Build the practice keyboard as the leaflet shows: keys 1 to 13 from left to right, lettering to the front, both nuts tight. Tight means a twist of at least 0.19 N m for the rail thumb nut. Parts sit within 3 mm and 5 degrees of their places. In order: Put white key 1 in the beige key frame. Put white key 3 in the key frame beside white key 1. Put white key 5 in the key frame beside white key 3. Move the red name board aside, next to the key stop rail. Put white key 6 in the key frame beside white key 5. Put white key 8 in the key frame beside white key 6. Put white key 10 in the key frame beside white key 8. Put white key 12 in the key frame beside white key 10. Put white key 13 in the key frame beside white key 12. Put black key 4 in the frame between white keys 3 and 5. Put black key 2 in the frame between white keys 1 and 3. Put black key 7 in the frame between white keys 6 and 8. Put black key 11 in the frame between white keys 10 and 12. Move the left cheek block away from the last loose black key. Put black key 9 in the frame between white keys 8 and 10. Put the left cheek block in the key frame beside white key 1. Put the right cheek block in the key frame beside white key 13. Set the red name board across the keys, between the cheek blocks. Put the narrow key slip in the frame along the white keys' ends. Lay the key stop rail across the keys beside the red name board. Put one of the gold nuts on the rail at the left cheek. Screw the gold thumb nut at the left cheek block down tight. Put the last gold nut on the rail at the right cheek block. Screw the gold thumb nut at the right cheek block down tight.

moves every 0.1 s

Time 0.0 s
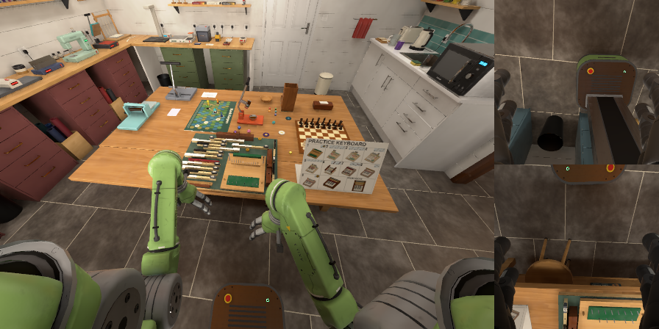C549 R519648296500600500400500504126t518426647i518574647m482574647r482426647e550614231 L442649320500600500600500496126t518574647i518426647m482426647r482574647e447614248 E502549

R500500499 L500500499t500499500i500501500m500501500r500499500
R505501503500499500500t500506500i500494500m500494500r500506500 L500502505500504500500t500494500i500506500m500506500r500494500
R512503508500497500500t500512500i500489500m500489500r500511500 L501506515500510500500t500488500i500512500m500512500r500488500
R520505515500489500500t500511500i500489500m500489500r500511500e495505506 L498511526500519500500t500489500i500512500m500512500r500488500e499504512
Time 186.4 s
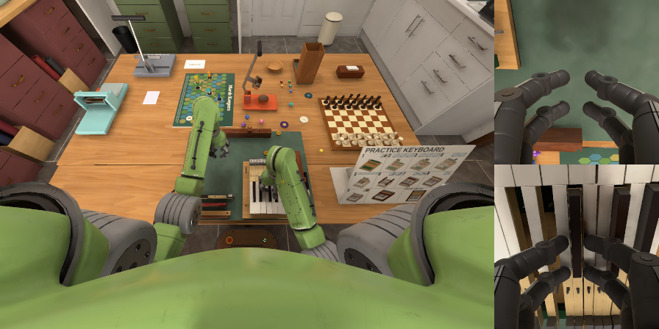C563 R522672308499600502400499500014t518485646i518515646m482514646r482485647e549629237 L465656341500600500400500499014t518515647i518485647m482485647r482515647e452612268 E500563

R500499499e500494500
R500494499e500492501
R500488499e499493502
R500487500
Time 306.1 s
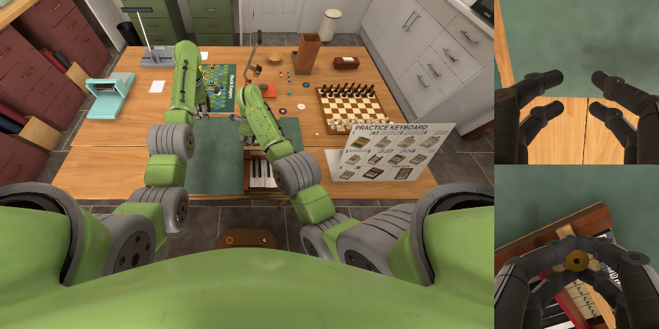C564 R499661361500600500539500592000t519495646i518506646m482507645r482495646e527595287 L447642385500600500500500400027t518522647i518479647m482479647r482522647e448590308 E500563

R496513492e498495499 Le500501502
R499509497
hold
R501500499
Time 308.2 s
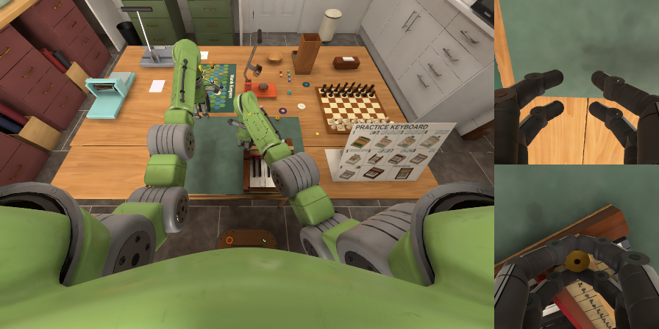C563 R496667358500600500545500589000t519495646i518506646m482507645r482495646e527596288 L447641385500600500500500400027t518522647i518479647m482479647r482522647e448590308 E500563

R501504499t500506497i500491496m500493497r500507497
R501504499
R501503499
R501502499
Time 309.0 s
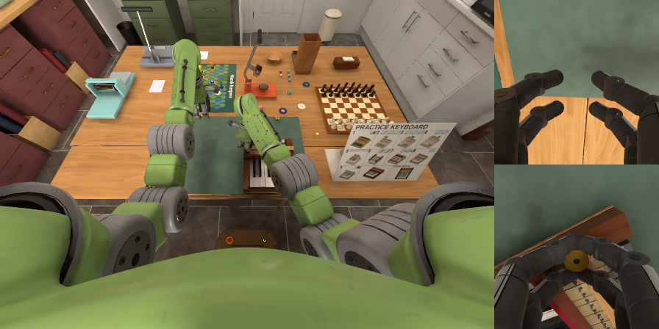C563 R496669359500600500545500589000t519495646i518506646m482507646r482495646e527598288 L447641385500600500500500400027t518522647i518479647m482479647r482522647e448590308 E500563

Rr500507497e501515499
Rt500505498i500493497m500495498r500506498
hold
R501499498501508500500t500504499i500495498m500496499r500504499e501506500 Le500498502
R501500498501529500500r500504498
R501500498500547500500r500505498
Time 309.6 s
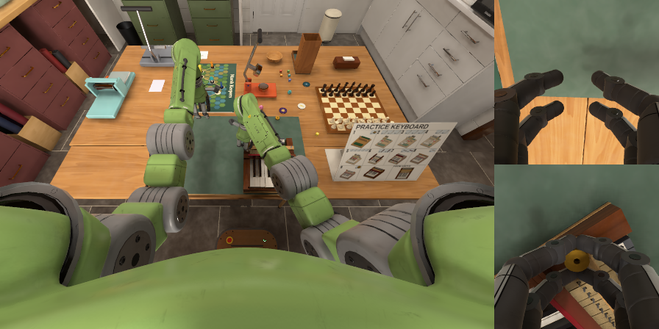C563 R496669358500600500560500580000t519494647i518506646m482507646r482494646e527599287 L447640385500600500500500400027t518522647i518479647m482479647r482522647e448589308 E500563

R502499499500554500500t499506497i500493497m500494497r500506497
R502499499500555500500i500492497m500493497r500508497
R501500499501555500500t500508496i500490496m500491496r500509496
R501499499501555500500i500489495m500490496r500510495
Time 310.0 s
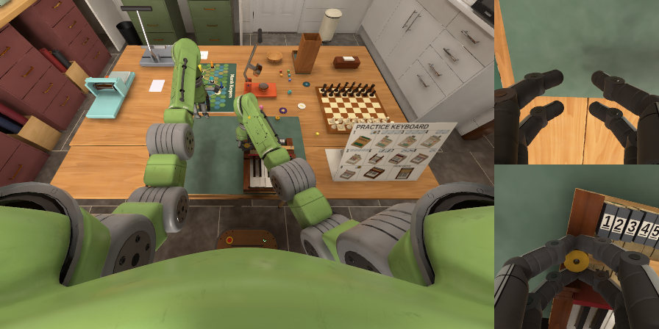C564 R496669358500600500597500524000t518494647i518506646m482507646r482495646e527603287 L447640385500600500500500400027t518522647i518479647m482479647r482522647e448589308 E500563

R501499498500555500500t500509496i500488494m500489495r500511495
R501499499500555500500t500510496
R501499499500555500500i500488494m500489495
R501499499500555500500r500512494
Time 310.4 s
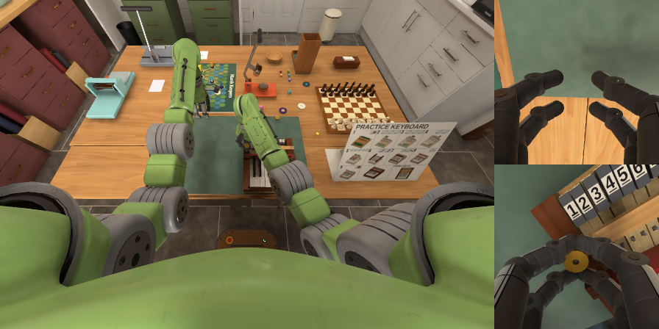C563 R496669358501600500579499439000t519494647i518505646m482507646r482495646e527607287 L447640385500600500500500400027t518522647i518479647m482479647r482522647e448589308 E500563

R501499499500555500500
R501499499500555499500i500487494m500488494
R501499499501555499500
R501499500501555500500
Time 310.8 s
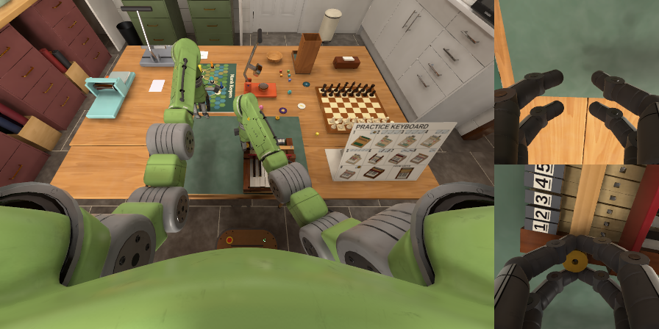C563 R496669358501600499512499401000t519495647i518506646m482507646r482495646e527610288 L447640385500600500500500400027t518522647i518479647m482479647r482522647e448589308 E500563

R501499500500555500500
R502499499500555500500m500488495
R502499499500554500500
R502499499500554500500
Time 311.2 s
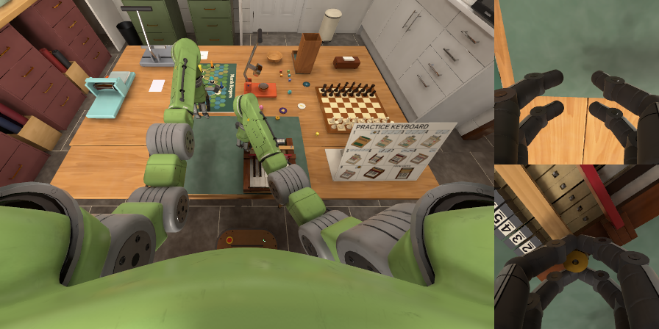C563 R496669358501600499438500422000t519495647i518506646m482507646r482495646e527613288 L447640385500600500500500400027t518522647i518479647m482479647r482522647e448589308 E500563

R502499499500555500500
R502499499500555500500
R502499499500555500500
R502499499500555500500e500501502
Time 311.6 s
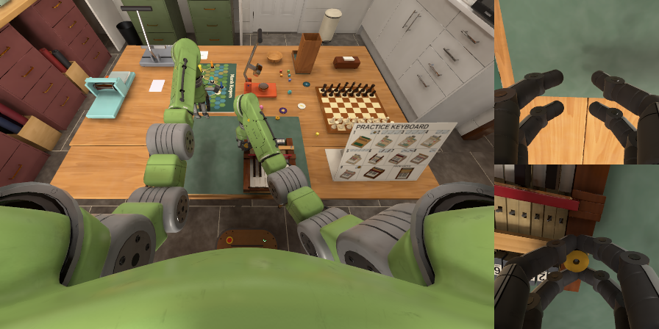C563 R496669358500600499401500489000t519495647i518506646m482507646r482496646e527616288 L447640385500600500500500400027t518522647i518479647m482479647r482522647e448589308 E500563

R502499498500555500500
R502500498500555499500
R501500498500555499500
R501499499501555500500
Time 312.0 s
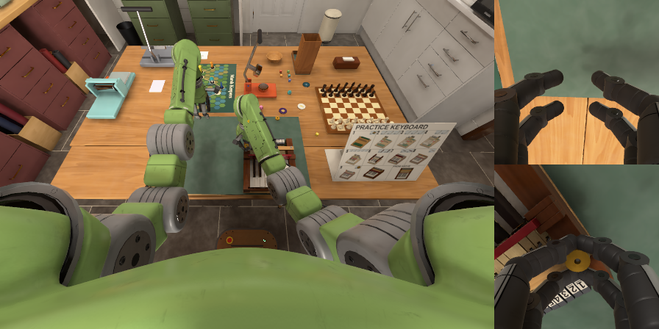C563 R496669358500600499423501564000t519495647i518506646m482507646r482496646e527618288 L447641385500600500500500400027t518522647i518479647m482479647r482522647e448589308 E500563

R501499499501555500500
R501499499500555500500
R501499499500555500500
R501499499501547500500i500488494m500489495r500510495
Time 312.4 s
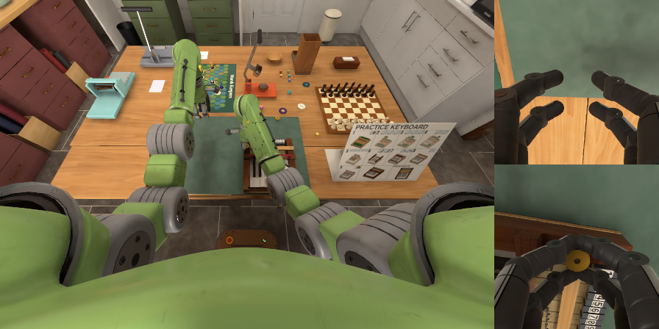C563 R496669358500600499482501598000t519495647i518506646m482507646r482496646e527621289 L447641385500600500500500400027t518522647i518479647m482479647r482522647e448589308 E500563

R501499499501526500500t499503497i500494496m500495497r500504497
Rt499495499i500504499m500503499r500495500
Rt500491500i500508500m500508501r500491501
R502499499500500500500i500508501r500491501
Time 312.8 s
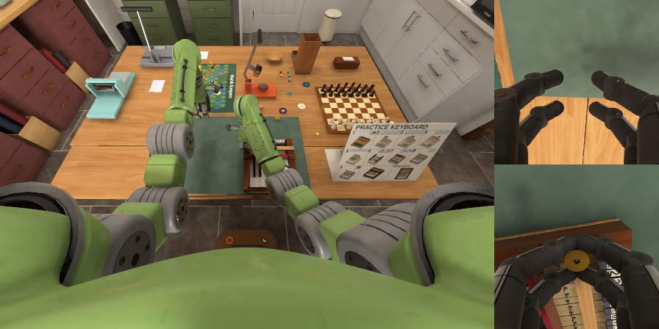C563 R496669359500600500515500599002t518491646i518509646m482509645r482492646e527621288 L447641385500600500500500400027t518522647i518479647m482479647r482522647e448589308 E500563

Rt500494501i500507501
Rt500498500i500503500
Ri500501500
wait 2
R500499498
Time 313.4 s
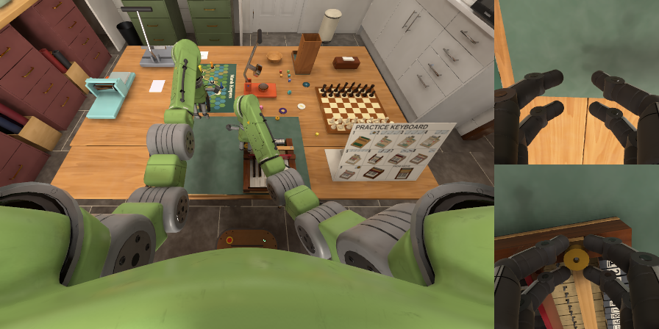C563 R497669359500600500515500599013t519485646i518515646m482514647r482485646e527621289 L447641385500600500500500400027t518522647i518479647m482479647r482522647e448589308 E500563

R499499498500496500500
R500499499500478500500
R500499499500459500500
R501499499500448500500
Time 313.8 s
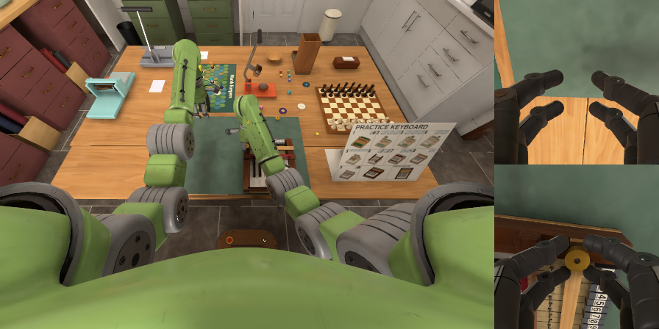C563 R496669358500600500475500597013t519485646i518515646m482514647r482485646e526621288 L447641385500600500500500400027t518522647i518479647m482479647r482522647e448589308 E500563

R501500499500446500500
R501499499499446501500
R500499499499446500500
R500499499500446500500
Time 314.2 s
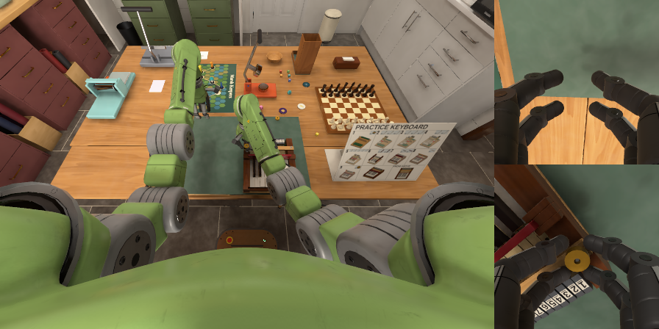C563 R496669358500600499414501551013t519485646i518515646m482514647r482485646e526619289 L447641385500600500500500400027t518522647i518479647m482479647r482522647e448589308 E500563

R500500499500445500500
R501499499500445500500
R501499499500446500500
R501499499500446500500
